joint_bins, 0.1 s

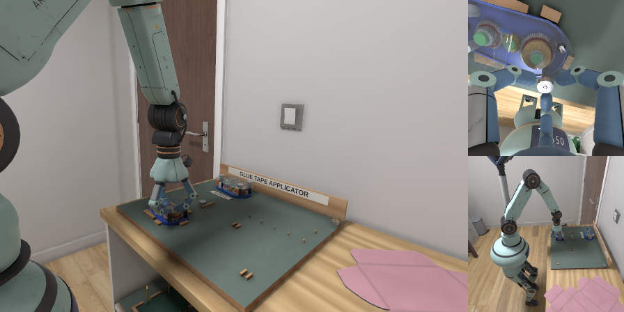R joints -18 25 127 -6 23 123, 353 119 57, -1 -1 -100, -17 -98 1, 30, tips 0 -23 133, 20 12 133, -19 12 132. Torso joints 303. Base. Camera 15 -418 357, 72 66 -23, 68 -73 4

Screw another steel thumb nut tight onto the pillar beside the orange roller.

128 127 128 128 129 128 53 128 128 128 128 128 128 128 128 128 128 128 128 128
